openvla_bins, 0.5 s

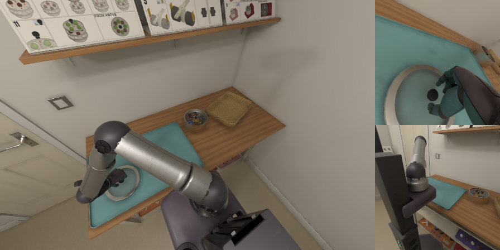R -406 328 752, 0 64 77, 20 -75 63, 28, tips 15 17 124, 15 76 125, 6 44 74, -10 40 66, -21 39 60. Base. Camera 1705, 0 -64 -77

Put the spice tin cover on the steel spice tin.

128 132 132 128 128 128 64 128 131 128 128 125 128 128 128 128 128 128 128 128 128 128 128 128 128
